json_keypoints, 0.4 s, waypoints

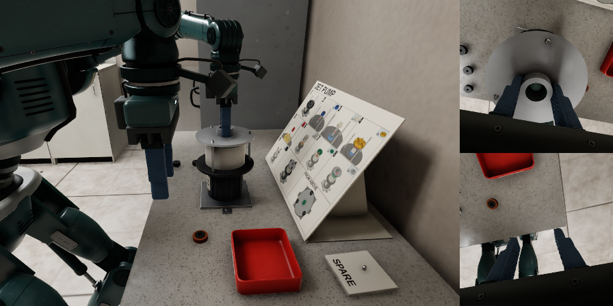R 392 -266 217, 0 1 -100, 1 -100 -1, 50. L 493 34 187, 0 0 -100, 1 -100 0, 41. Base. Camera 462 -614 404, 6 92 -40, 100 -6 0
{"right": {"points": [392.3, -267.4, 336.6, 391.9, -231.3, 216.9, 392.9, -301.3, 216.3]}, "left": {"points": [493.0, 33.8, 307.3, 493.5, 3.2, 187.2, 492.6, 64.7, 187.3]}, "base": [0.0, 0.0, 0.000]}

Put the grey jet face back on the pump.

{"right": {"points": [392.3, -267.4, 336.7, 391.8, -231.3, 217.0, 392.8, -301.3, 216.3]}, "left": {"points": [493.1, 33.9, 301.7, 493.5, 6.2, 181.6, 492.8, 61.7, 181.7]}, "base": [0.1, 0.0, 0.000]}
